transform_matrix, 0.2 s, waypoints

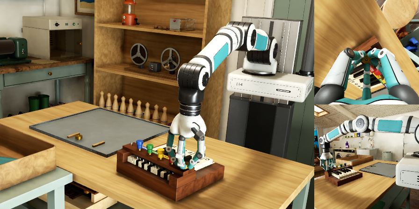R 807 -16 906, 0 -1 -100, -26 -96 0, 20, tips 0 -17 146, 16 -5 145, 11 14 146, -10 15 146, -13 -13 144. Base. Camera 1770 366 1358, -86 -43 -26, -46 89 5
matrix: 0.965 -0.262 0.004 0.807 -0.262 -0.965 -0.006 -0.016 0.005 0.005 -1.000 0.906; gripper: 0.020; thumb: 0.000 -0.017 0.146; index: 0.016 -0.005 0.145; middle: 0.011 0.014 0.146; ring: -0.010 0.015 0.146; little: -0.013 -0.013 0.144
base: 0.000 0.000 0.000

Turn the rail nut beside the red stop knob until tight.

matrix: 0.962 -0.272 0.002 0.807 -0.272 -0.962 -0.007 -0.016 0.004 0.006 -1.000 0.907; gripper: 0.007; thumb: 0.000 -0.018 0.146; index: 0.016 -0.006 0.145; middle: 0.011 0.013 0.146
